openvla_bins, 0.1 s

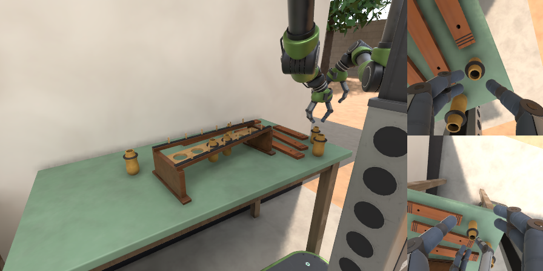R 657 -188 1096, 4 93 38, 75 22 -62, 55, tips 0 -36 145, 12 35 147, -12 36 147. L 556 -79 1048, 3 92 38, 100 -1 -6, 32, tips 0 25 146, 12 -24 147, -12 -24 147. Base. Camera 475, -4 -92 -38

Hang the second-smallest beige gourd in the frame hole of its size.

128 128 128 128 128 128 113 128 128 128 128 128 128 128 128 128 128 128 128 128 128 128 64 128 128 128 128 128 128 128 128 128 128 128 128
